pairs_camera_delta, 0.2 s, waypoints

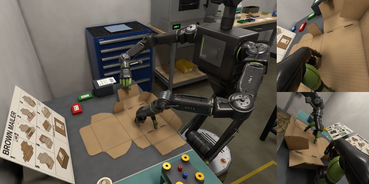R -54 -10 1117, 7 99 13, 8 13 -99, 25, tips 17 19 106, 16 74 107, 6 43 74, -10 40 66, -21 39 59. L 35 165 959, 1 83 55, 88 25 -40, 72, tips 16 14 122, 15 -103 124, 6 -43 74, -10 -40 66, -21 -39 60. Base. Camera 687, -3 -83 -56

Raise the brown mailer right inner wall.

R: position x=+13 y=+6 z=-33 rotation rx=+8.4 ry=-2.5 rz=-0.4 grip=-1 thumb thumb_x=+0 thumb_y=+0 thumb_z=+0 ring ring_x=+0 ring_y=+0 ring_z=+0 little little_x=+1 little_y=+0 little_z=+0 | L: position x=+4 y=+11 z=+6 rotation rx=+0.1 ry=+0.1 rz=-0.6 grip=-15 thumb thumb_x=+3 thumb_y=-5 thumb_z=+1 index index_x=+1 index_y=+11 index_z=+2 middle middle_x=+0 middle_y=+0 middle_z=+0 ring ring_x=+0 ring_y=+0 ring_z=+0 little little_x=+0 little_y=+0 little_z=+0 | base forward=+0 left=+0 turn_left=+0.0
